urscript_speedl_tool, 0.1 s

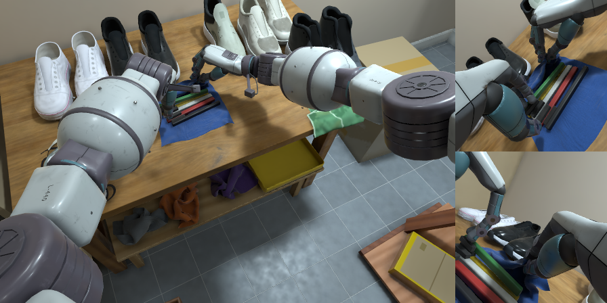R -88 679 746, -62 76 19, -65 -64 41, 0, tips 21 47 155, 30 62 155, 6 60 155. L -160 673 611, -5 100 1, 9 2 -100, 35, tips 21 -30 153, 30 -86 155, 6 -86 155. Base. Camera 1495, 1 83 56, 100 -1 0

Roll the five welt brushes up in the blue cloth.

speedl(in_tool([0.000, 0.000, 0.000, 0.00, 0.00, 0.00]), a=5) # right
rq_move(255) # right
set_thumb([0.000, 0.000, 0.000]) # right
set_index([0.000, 0.000, 0.000]) # right
set_middle([0.000, 0.000, 0.000]) # right
speedl(in_tool([0.029, 0.045, 0.001, 0.07, 0.08, 0.55]), a=5) # left
rq_move(179) # left
set_thumb([0.000, 0.000, 0.000]) # left
set_index([0.000, 0.000, 0.000]) # left
set_middle([0.000, 0.000, 0.000]) # left
set_base([0.000, 0.000, 0.00])
